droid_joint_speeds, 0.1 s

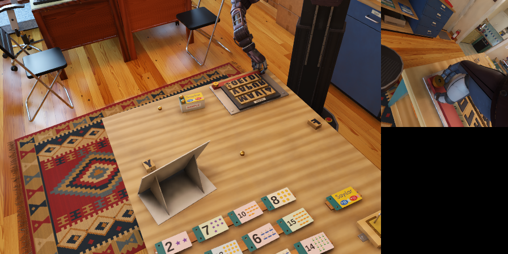R joints 10 58 -27 99 89 -62 -63, 384 -246 34, 0 0 -100, 26 97 0, 35, tips 13 17 105, 21 65 105, 6 64 106, -8 34 55, -18 33 50. Torso joints 773. Base. Camera 1784 21 1005, -65 -31 -70, -37 92 -7

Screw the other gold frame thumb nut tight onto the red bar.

[-0.42, 0.23, 0.08, 0.52, -0.03, 0.25, 0.19, 0.62, 0.000, 0.000, 0.000, 0.000, 0.000, 0.000, 0.000, 0.000, 0.000, 0.000, 0.000, 0.000, 0.000, 0.000, 0.000, 0.000, 0.000, 0.000, 0.00]
